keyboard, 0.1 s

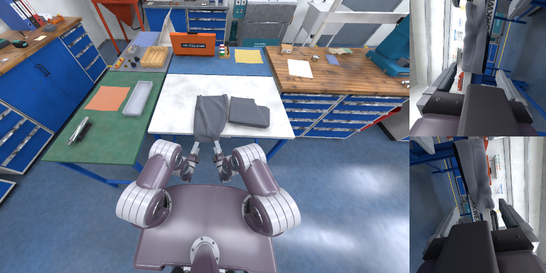R 80 845 476, -22 -7 97, 0 -100 -7, 94. L -55 853 472, 29 -7 95, -1 100 7, 92. Base. Camera 1629, 0 84 55, 100 0 0

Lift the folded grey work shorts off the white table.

R> a1 r3 w3 i1 L> r2 w5 i1
